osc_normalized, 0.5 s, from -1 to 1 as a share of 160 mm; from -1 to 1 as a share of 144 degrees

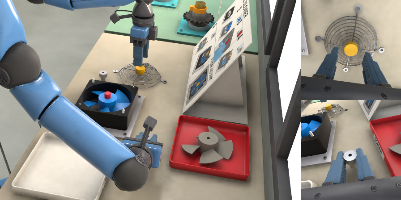R 477 -173 37, 18 91 -37, 98 -19 0, 24. L 453 186 74, 0 0 -100, 29 96 0, 50. Base. Camera 435 -988 746, 4 81 -58, 100 -1 6

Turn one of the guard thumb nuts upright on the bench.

[0.002, 0.000, -0.052, 0.001, -0.001, 0.000, 0.15, 0.000, 0.000, 0.000, 0.000, 0.000, 0.000, -0.06, 0.000, 0.000, 0.000]
